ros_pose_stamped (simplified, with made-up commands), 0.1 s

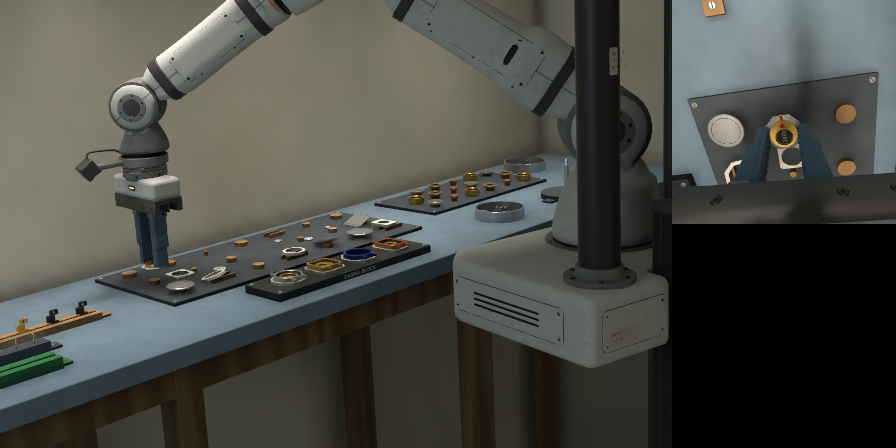R 450 517 42, 0 0 -100, 99 13 0, 26. Camera -1034 1130 454, 82 -52 -23, -54 -84 -6
pose: {position: {x: 0.4504, y: 0.5170, z: 0.0419}, orientation: {x: -0.660, y: -0.752, z: -0.001, w: 0.001}}
gripper: {position: 0.0264}

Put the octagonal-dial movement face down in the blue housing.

pose: {position: {x: 0.4417, y: 0.4970, z: 0.0546}, orientation: {x: -0.574, y: -0.819, z: 0.000, w: 0.001}}
gripper: {position: 0.0250}
